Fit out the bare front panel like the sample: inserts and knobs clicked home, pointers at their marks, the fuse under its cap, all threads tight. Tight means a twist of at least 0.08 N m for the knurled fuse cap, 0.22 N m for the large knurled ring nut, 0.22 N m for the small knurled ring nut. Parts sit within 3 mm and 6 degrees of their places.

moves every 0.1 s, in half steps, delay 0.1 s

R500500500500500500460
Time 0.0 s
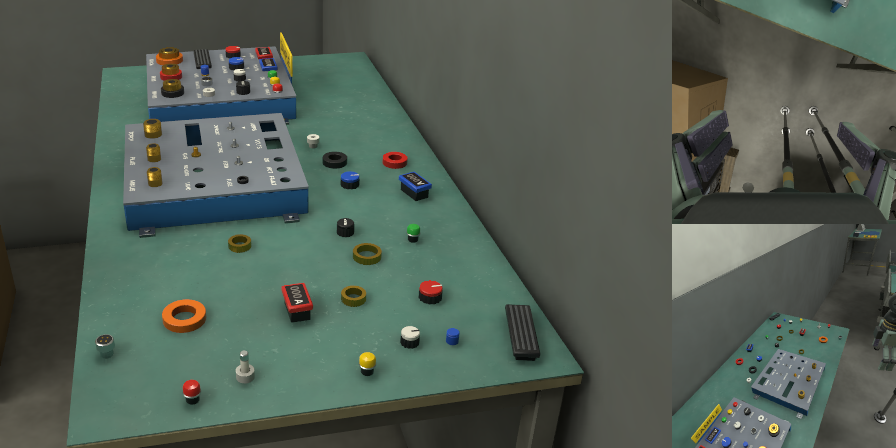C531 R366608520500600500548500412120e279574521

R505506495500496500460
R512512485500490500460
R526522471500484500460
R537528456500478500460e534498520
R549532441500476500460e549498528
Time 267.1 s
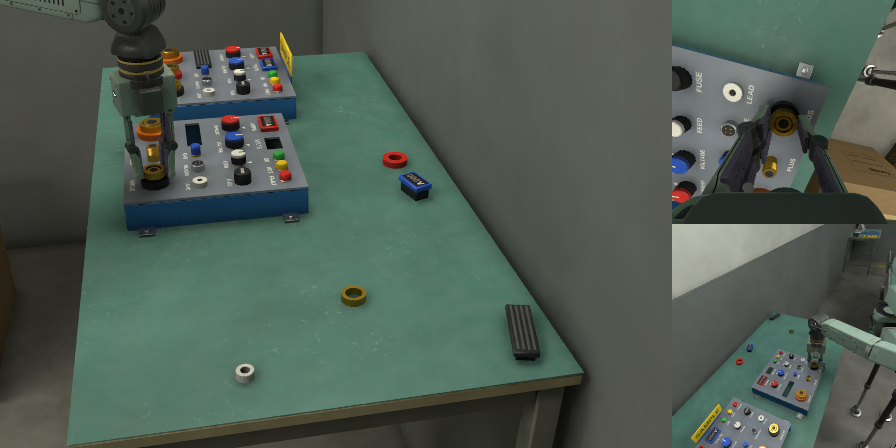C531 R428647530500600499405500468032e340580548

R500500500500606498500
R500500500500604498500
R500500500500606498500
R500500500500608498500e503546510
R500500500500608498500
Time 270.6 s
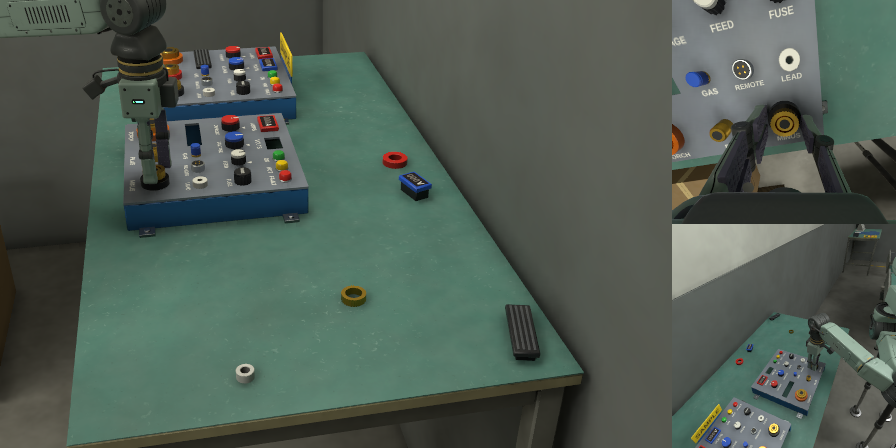C531 R428647530500600500502500400041e343602554

R500500500500418500500
R500500500500404500500
R500500500500396500500
R500500500500394500500
R500500500500392500500
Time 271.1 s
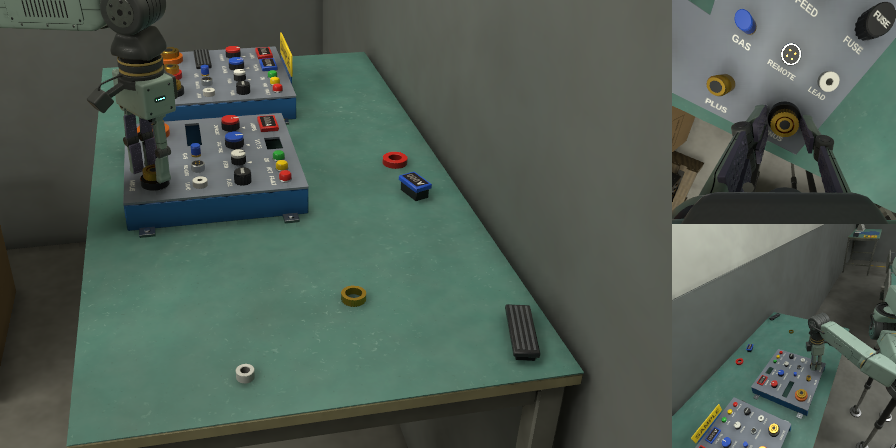C531 R428647530500600500575500434041e341595553

R500500500500392500500
R500498500500392500500e493460489
R500498500500394500500
R500500500498392500500
R500500500500392500500
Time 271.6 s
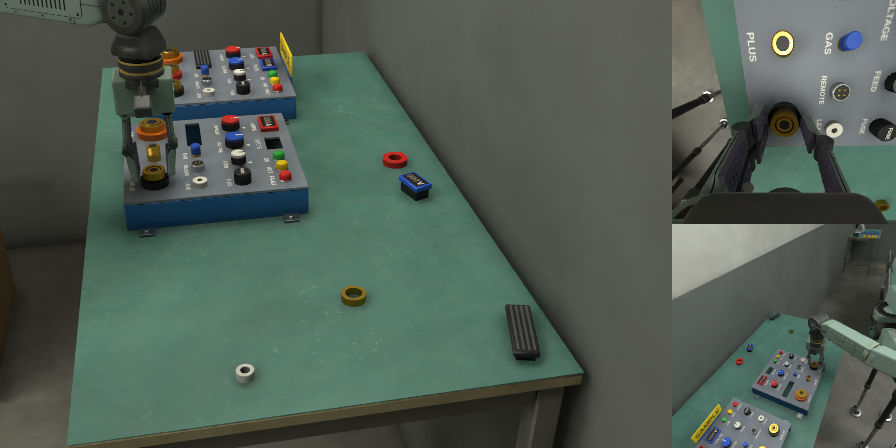C531 R428647530500600500594500535041e340583549

R500500500500392500500
R500500500500396500500e498490496
R500500500500394500500
R500500500500394500500e498506502
R500500500500394500500e498502500
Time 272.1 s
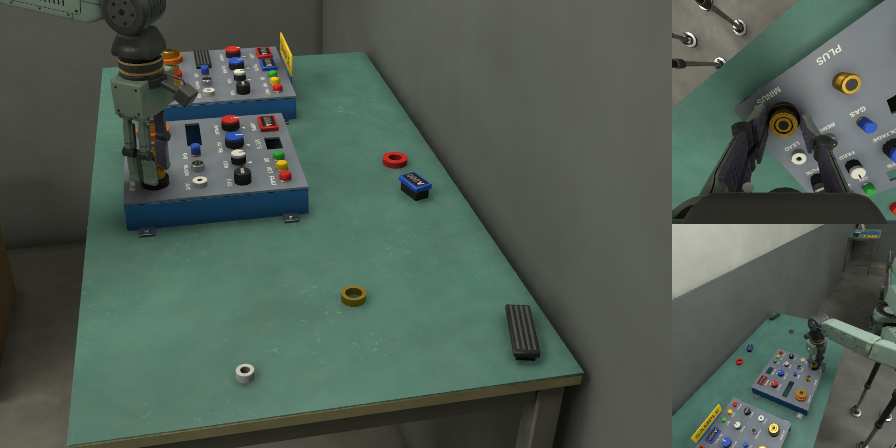C531 R428647530500600500531500595041e340578548

R502500500500392500500e500504502
R500500500500392500500e500500500
R500500500500394500500e500510504
R500500500500394500500e500506502
R500500500500396500500e500496498
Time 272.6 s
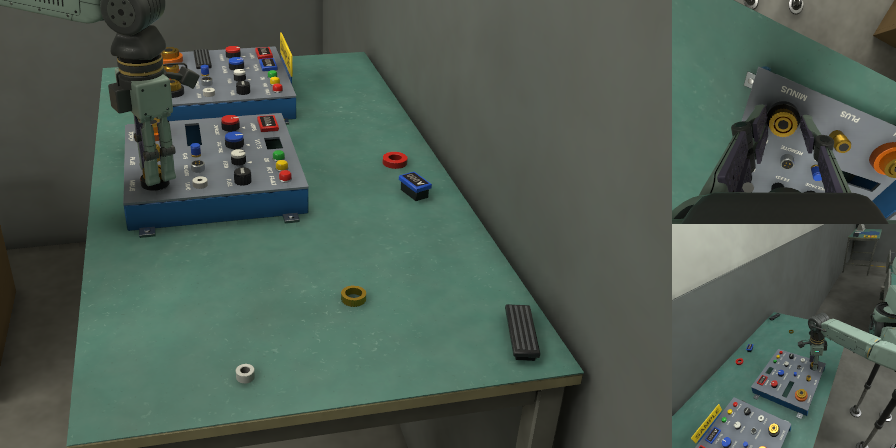C531 R428647530500600500437500578041e340580548

R500500500500394500500e500502500
R500500500500394500500e500496498
R500500500500394502500e502506504
R498500500500392502500e500498500
R500500500500392500500e498488496
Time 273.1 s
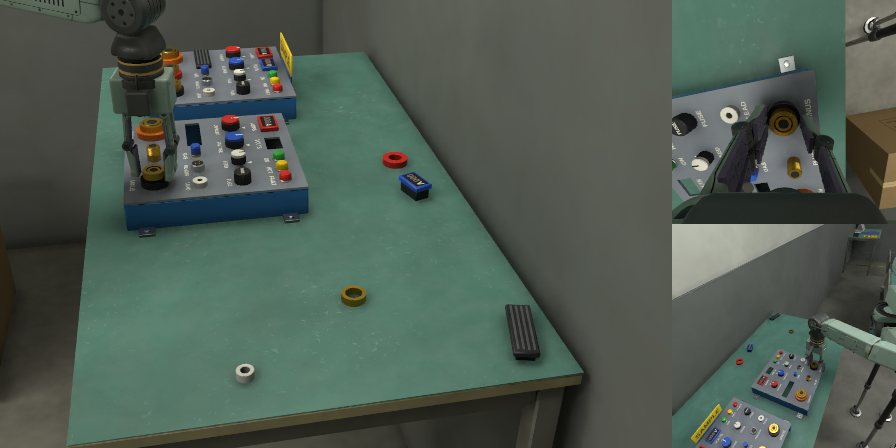C531 R428647530500600500402500481041e340580548

R500500500500396500500e498498500
R500500500500410500500
R500500500500428500500e501488494
R500500500500460500500
hold
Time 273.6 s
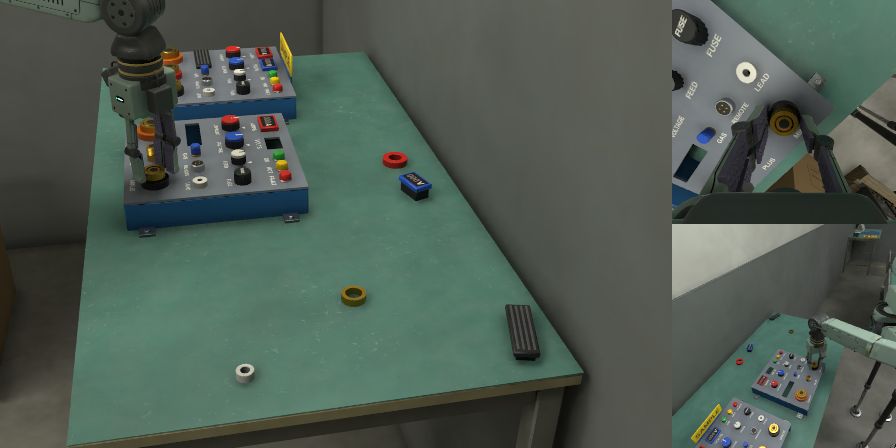C531 R428647530500600500437500422041e340577547

hold
R500500500500500500460
hold
hold
hold
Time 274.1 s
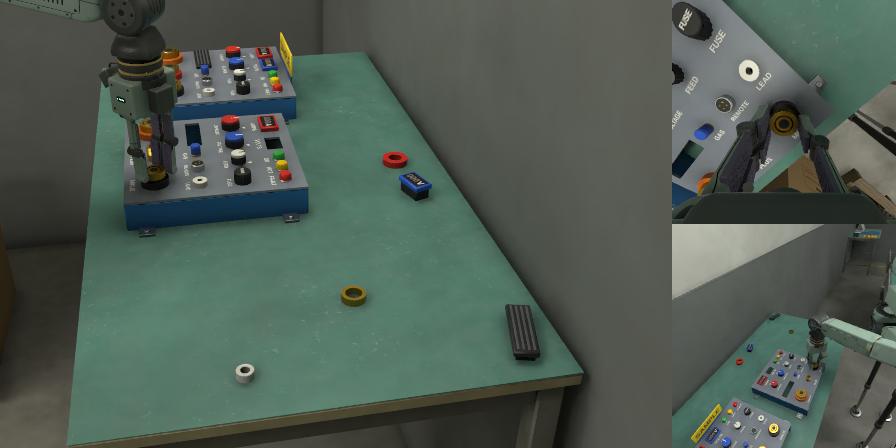C531 R428647530500600500439500421033e340577547

hold
hold
R502500500500506500500
R502500500500530500500
R502500500500558500500
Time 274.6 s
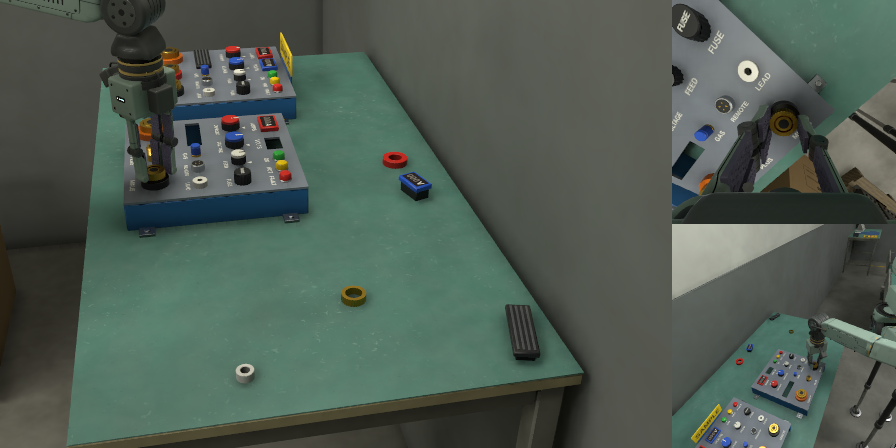C531 R428647530500600500432500427032e340578547

R500500500500582500500
R500500500500598498500
R500500500500608500500
R500500500500606500500e504544515
R500500500500606498500
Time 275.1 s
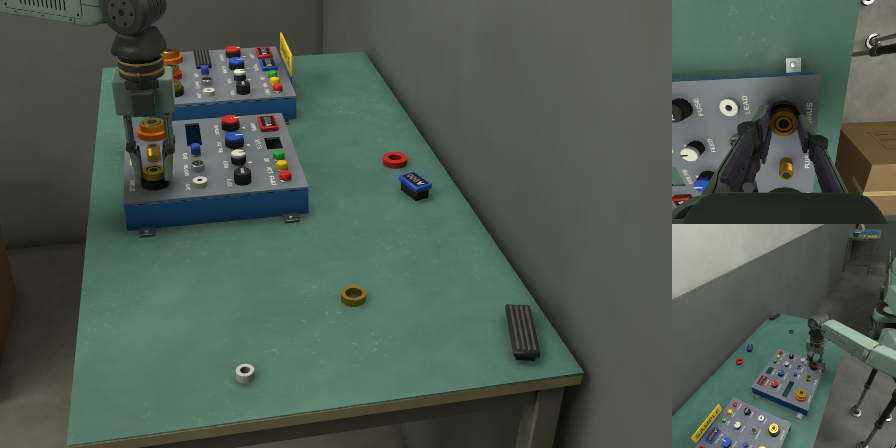C531 R428647530500600500400500496032e340585550

R500500500500606500500
R500500500500604500500
R498500500498604500500
R498500500498606500500
R498500500500608500500
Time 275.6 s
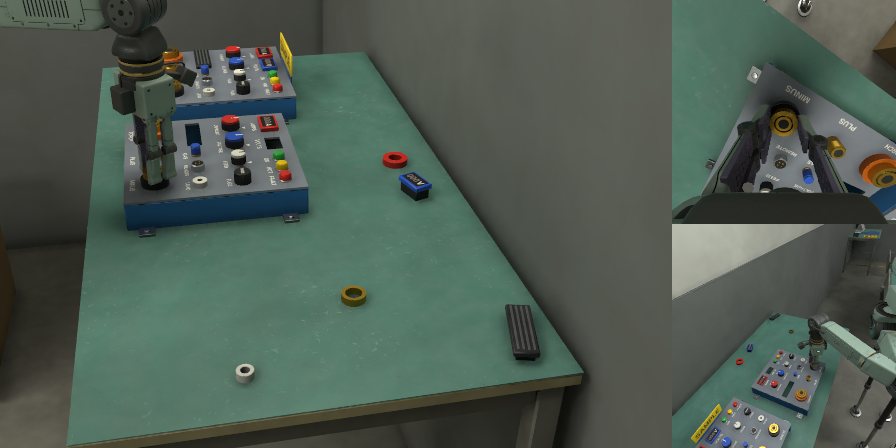C531 R429647530500600500441500581032e342595553

R498500500500608500500e498510502
R498500500500606500500e496500500
R498500500500606500500
R498500500500606500500e498502500
R498500502500606500500e494490497
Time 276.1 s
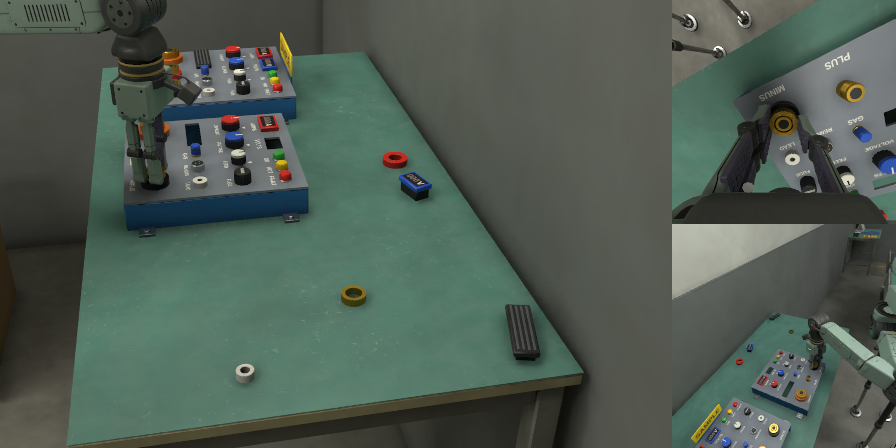C531 R429647530500600500535500594032e342599554

R498500502500606500500
R498500502500606500500e496502500
R498500502500608500500e496490498
R498500502500608500500
R498500502502606500500e500510502
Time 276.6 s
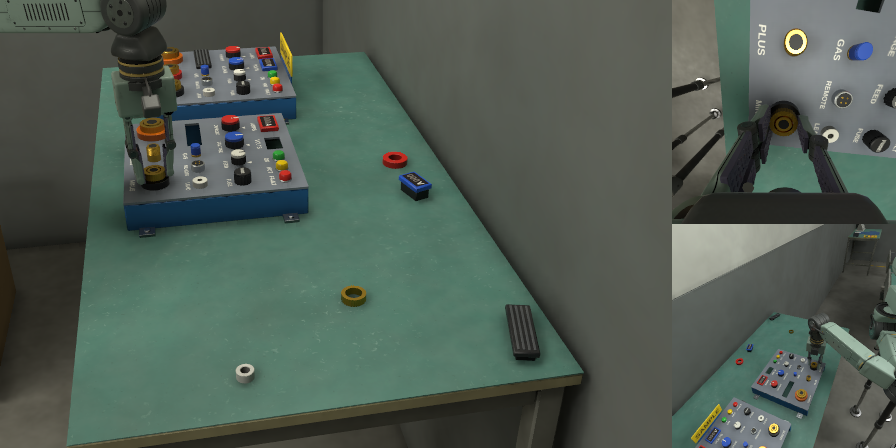C531 R429647530500600499597500522032e342599553

R498500504502608500500e498490498
R498500504500606500500
R500500504500606498500e496506500
R500500504500604498500e495486495
R500500502500606498500
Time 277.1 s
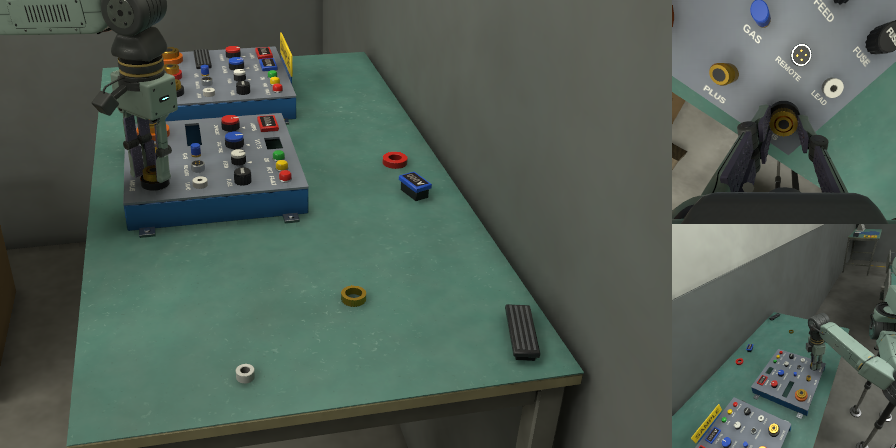C531 R428647530500600499565500424032e342598553

R500500502500602498500
R500500502500590498500
R500500502500572498500
R500500502500540498500
R502500502500514500500
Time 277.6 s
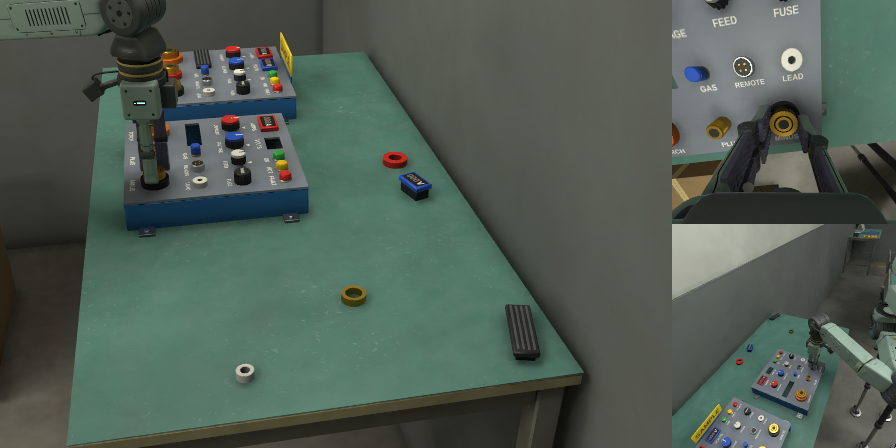C531 R428647530500600500501500400032e343603554

hold
hold
R502500502500500500510
R502500502500500500509
hold
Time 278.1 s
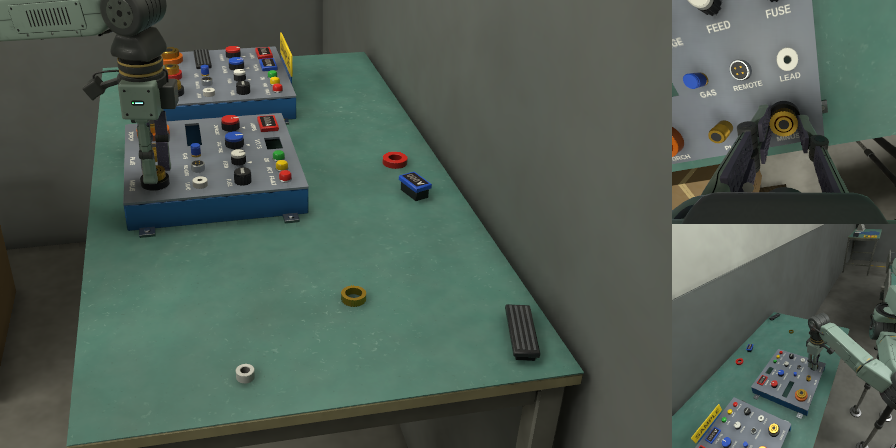C531 R428647530500600500498500400035e343604554

R500500500
R500500500500494500500
R500500500500470500500
R500500500500442500500
R498500500500418500500
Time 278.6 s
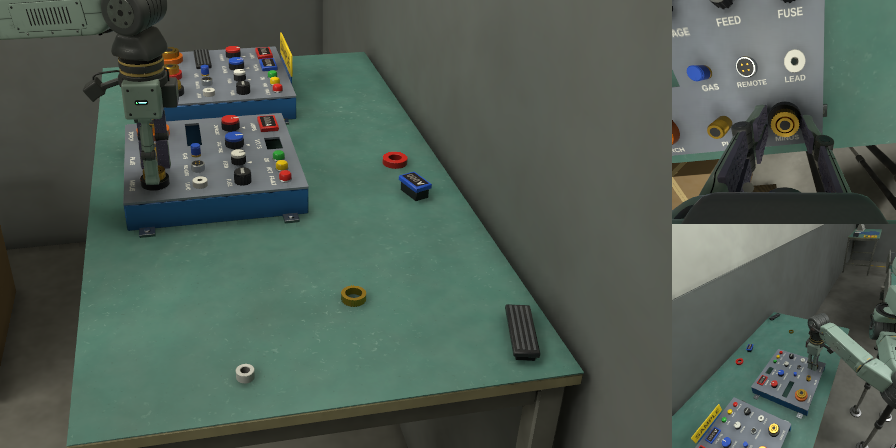C531 R429647530500600500513500401041e343603554

R498500500500402500500
R500500498500396500500
R500500500500394500500e493460491
R500500500500392500500
R500500500500392500500
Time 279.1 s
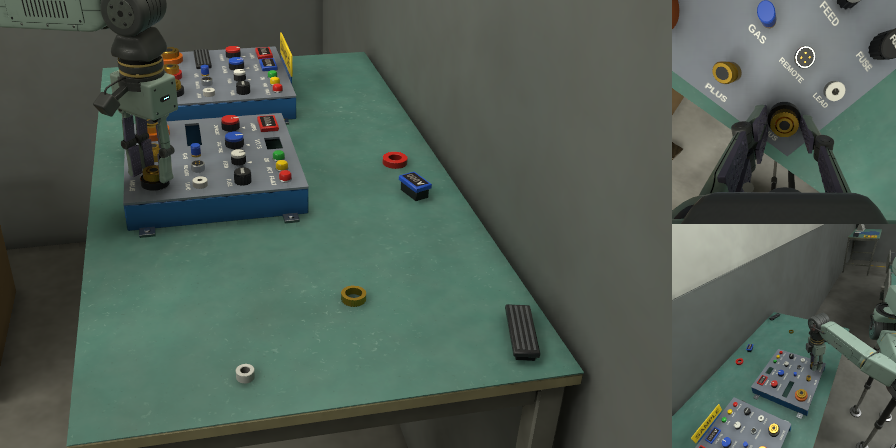C531 R428647530500600500587500450041e341595552

R500498500500394500500
R500498500500394500500
R500500500500394500500
R500500500500394500500
R500500500500394498500
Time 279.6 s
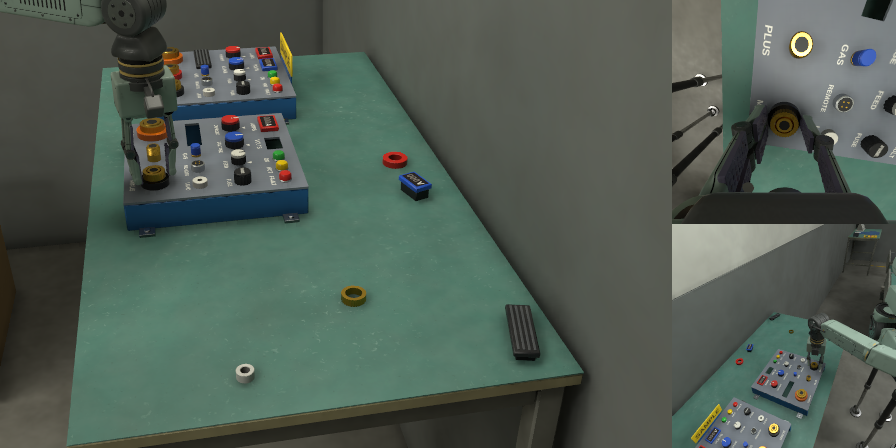C531 R428647530500600500589500545041e340584550

R500500500500394498500e497480492
R500500500500392500500e498496500
R500500500498396500500e500496498
R500500500498396500500e502504500
R500500500500394500500e500496498
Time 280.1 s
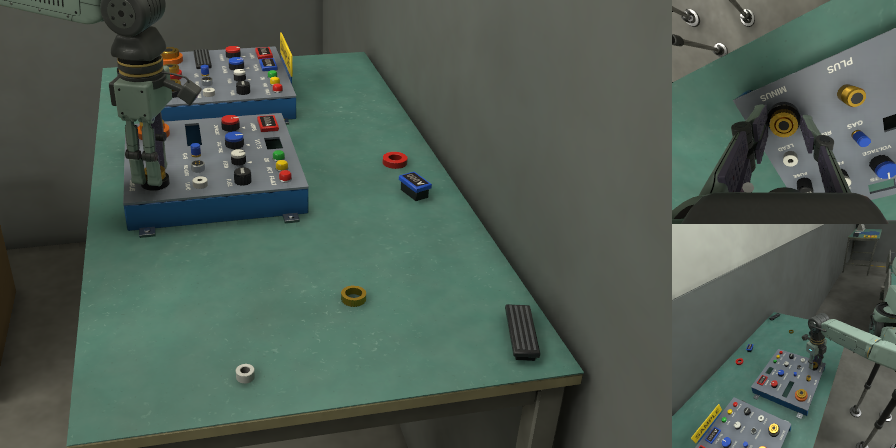C531 R428647530500600500512500599041e340579548

R500500500500392500500e502506502
R500500500500394500500e498500500
R500500500500394500500e502502500
R500500500500392502500e502498500
R500500500500394500500e502496498
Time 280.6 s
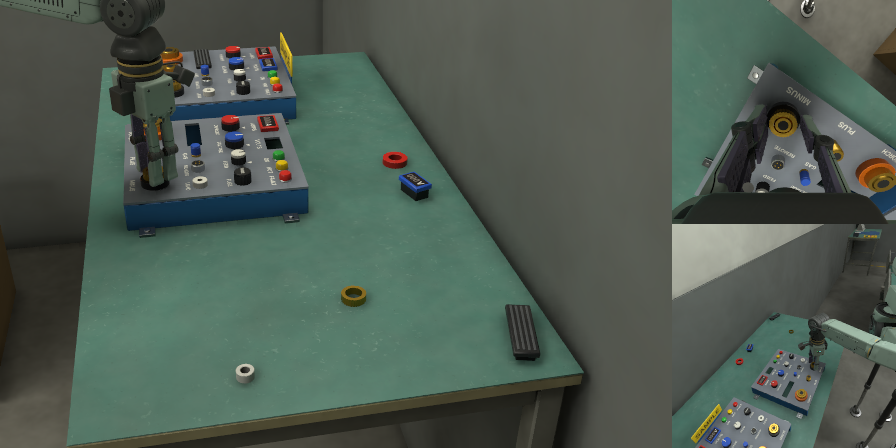C531 R428647530500600500423500564041e340579548

R500500500500394500500e500504502
R500500500500392500500
R500500500500394500500e500506502
R500500500500394500500e500504500
R500500500498396500500
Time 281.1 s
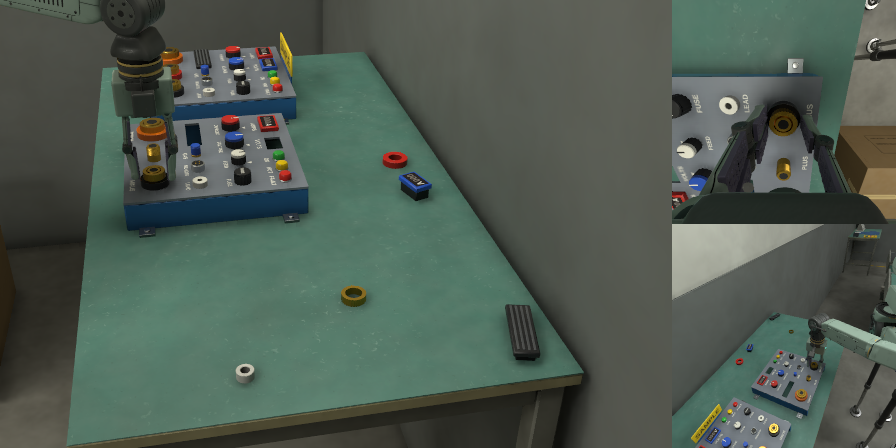C531 R428647530500600500404500472041e340579548

R500500500500410502500
R500498500500428500500
R500500500500460500500
hold
R500500500500498500500
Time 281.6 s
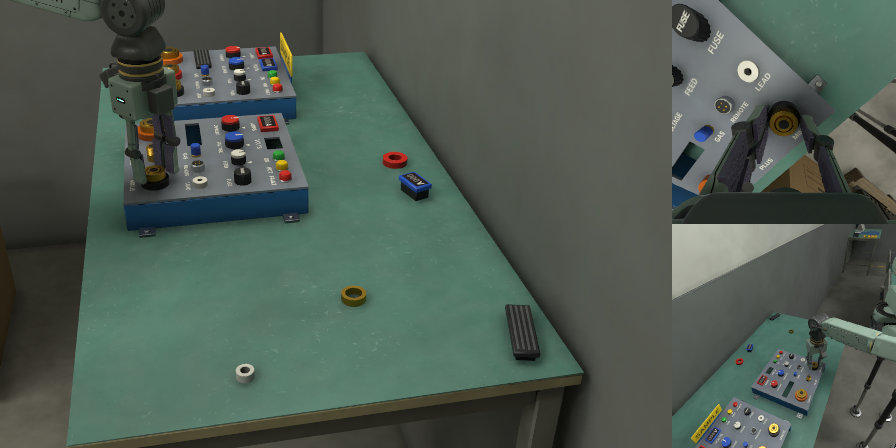C531 R428647530500600500438500421041e340573545

R500500500500500500460
hold
hold
hold
hold
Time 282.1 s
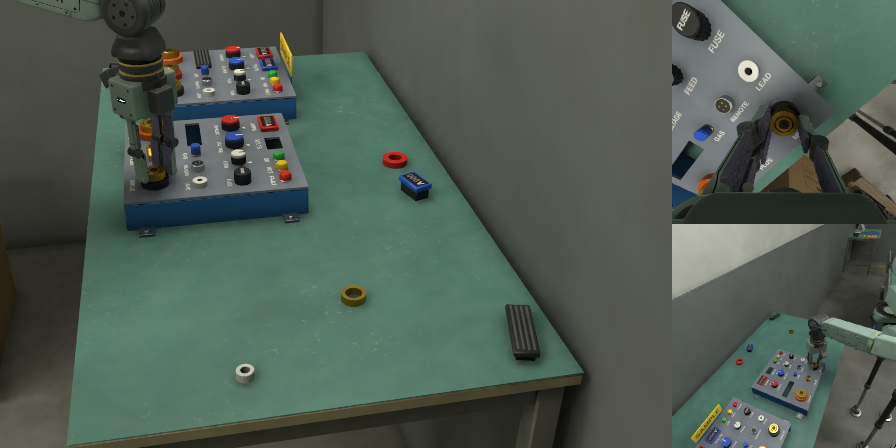C531 R428647530500600500438500421033e340573545

hold
hold
hold
R500500500500506500500
R500500500500530500500
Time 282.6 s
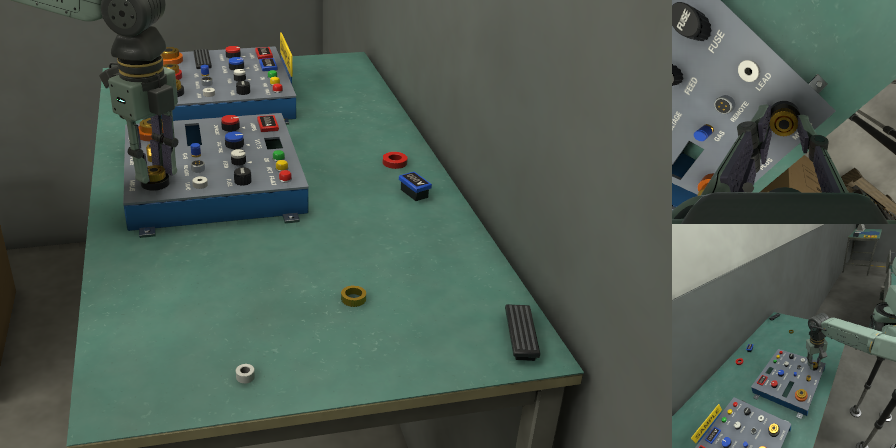C531 R428647530500600500438500422032e340573545

R500500500500558500500e498532514
R500500500500584500500
R500500500500600500500
R500500500500608500500
R500500500500610500500
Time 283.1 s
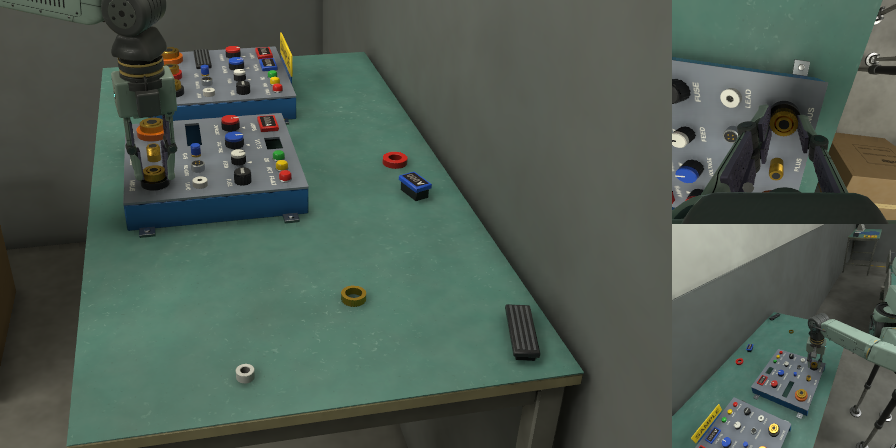C531 R428647530500600500402500478032e340580548

R500500500500610500500
R498500500500610500500e501544512
R498500500500612500500
R498500500500610500500
R498500500498612500500
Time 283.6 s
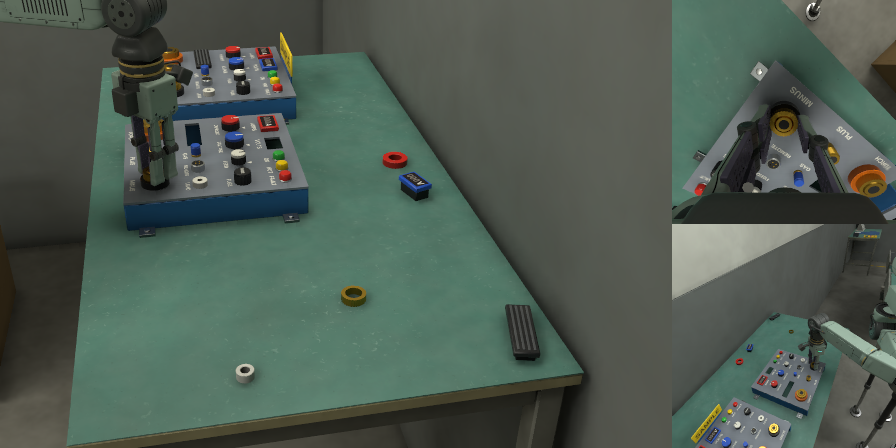C531 R429647530500600500438500579032e341593552

R498500500498610500500
R498500500500610500500
R498500500500610500500e502514502
R498500502500608500500e494500499
R498500502500612500500
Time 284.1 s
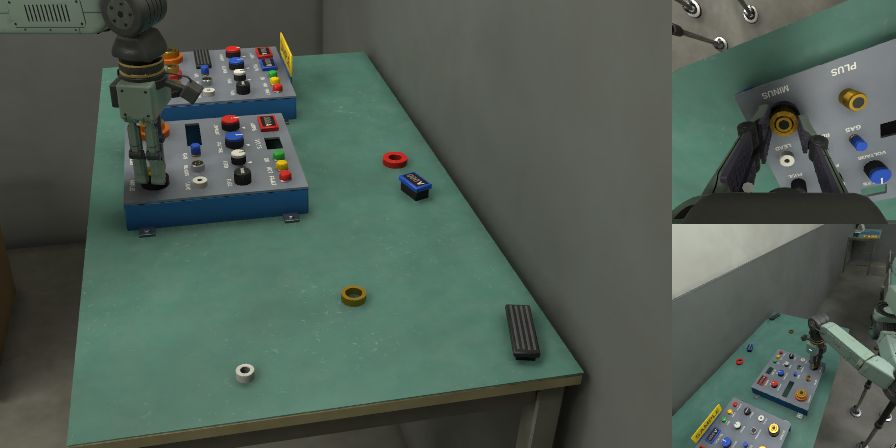C531 R429647530500600500534500594032e342599553

R498500502500612500500e494500499
R498500502500610500500e496490498
R498500502500610500500
R498500502500608500500e500514502
R498500502500604500500e496490498
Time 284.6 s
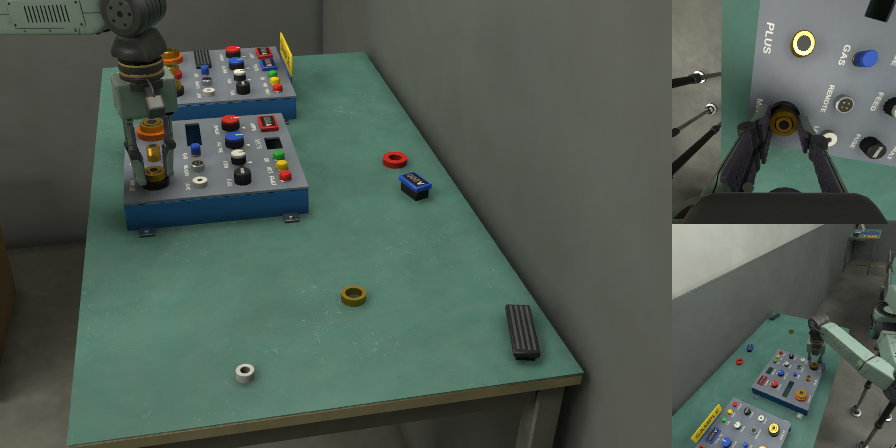C531 R429647530500600499598500520032e342600554

R500500502500598500500
R500500504500586500500
R500500504500578498500e498510500
R500500502500570498500e491480495
R500500502500564498500
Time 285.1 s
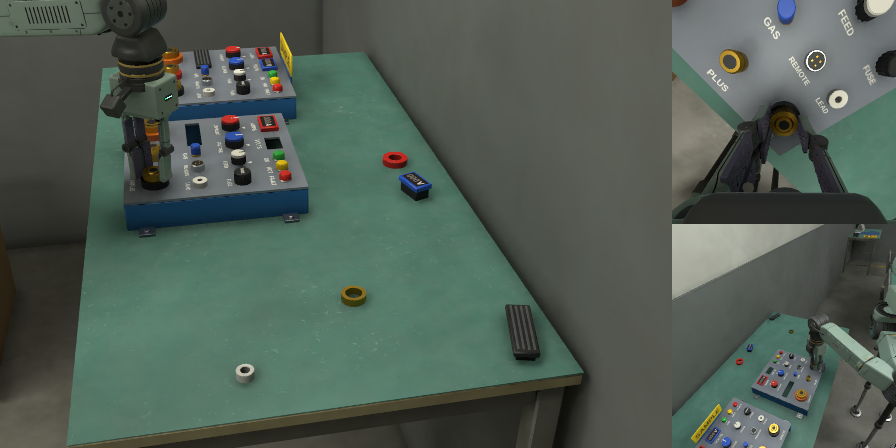C531 R428647530500600499584499446032e342599553

R500500502502560500500
R498500502500556500500
R498500502500550500500
R498500502500540500500
R500500502502524500500
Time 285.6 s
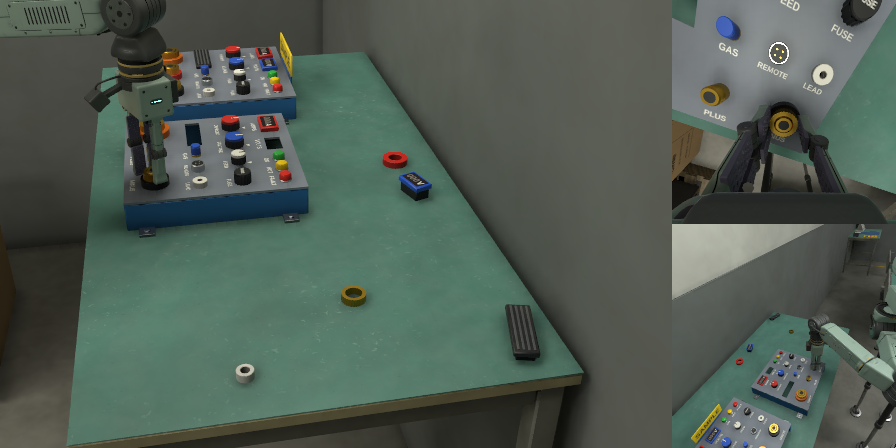C531 R428647530500600499551499414032e342602554

hold
hold
R500500502500502500511
hold
hold
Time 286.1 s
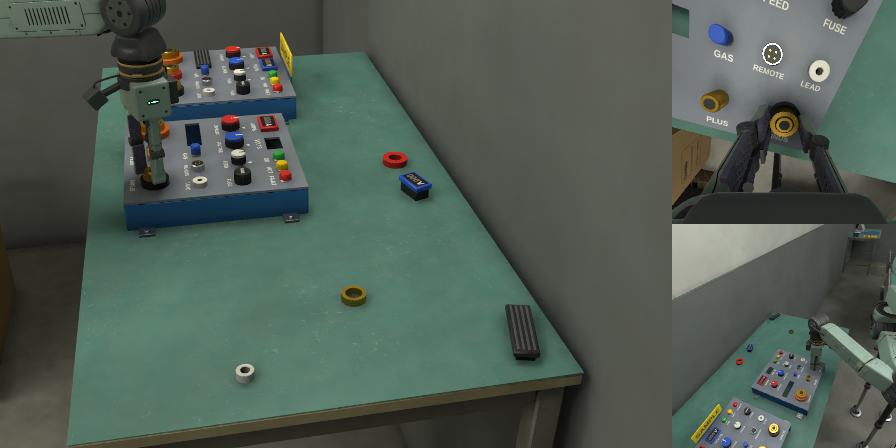C531 R428647530500600499548499412036e342602554

hold
hold
hold
R500486500e500482498
R500472500e497456494
R500466500e495442489
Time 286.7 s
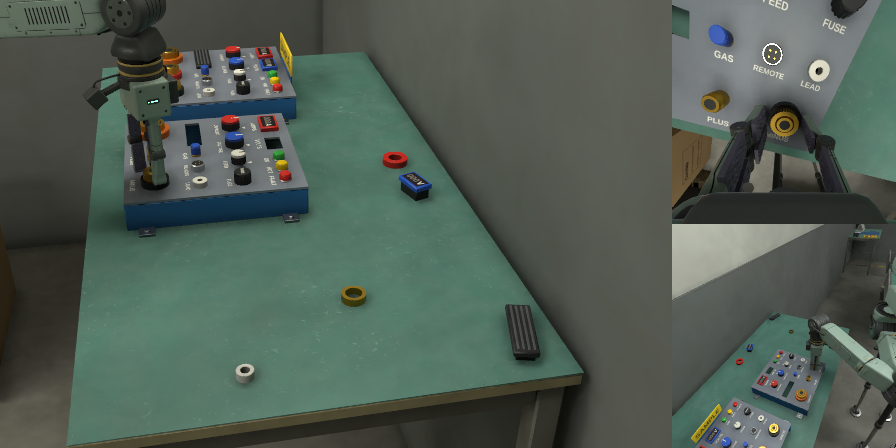C531 R428647530500600499548499412043e342601554

R500468500e495458491
R500468500e499472494
R500470500e502482496
R500480500
hold
